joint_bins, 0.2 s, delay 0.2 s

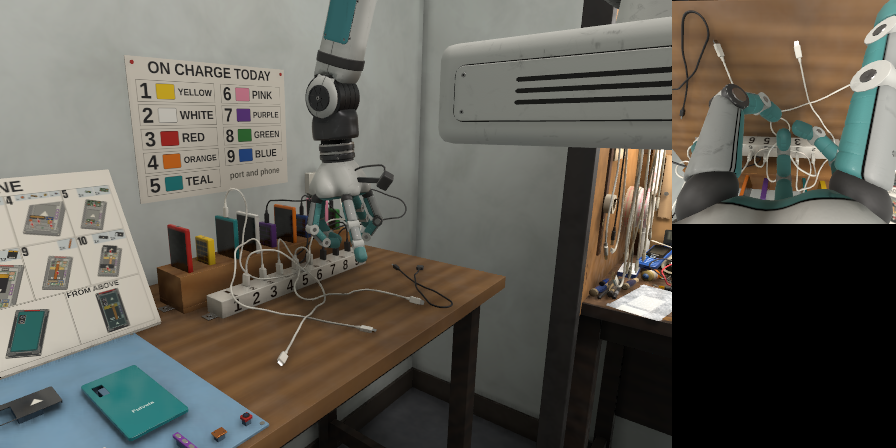R joints 1 41 122 -8 21 -29, 468 -16 136, -5 -5 -100, 81 58 -7, 20, tips 0 -18 132, 113 -36 129, 11 14 133, -10 14 132, -110 -36 132. Torso joints 851. Base. Camera -31 560 354, 65 -72 -23, -74 -67 -1

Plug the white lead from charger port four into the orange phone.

141 130 131 131 121 79 32 128 128 128 128 128 128 128 128 128 128 128 128 128 128 128 128 128 128 128
